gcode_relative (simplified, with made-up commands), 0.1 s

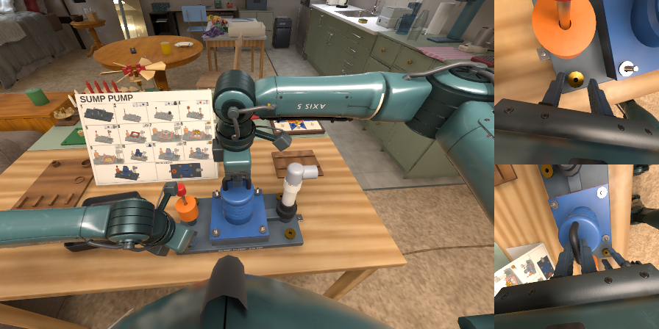R 422 -8 200, 11 1 -99, -99 0 -11, 12. L 358 130 57, 30 -17 -94, -46 -89 1, 40. Base. Camera 112 -6 546, 71 -6 -70, -8 -100 0

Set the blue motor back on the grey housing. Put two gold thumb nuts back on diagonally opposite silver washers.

T1 G91 G1 X0.4 Y-0.1 Z-2.5 A0.0 B0.0 C0.0 S0.0
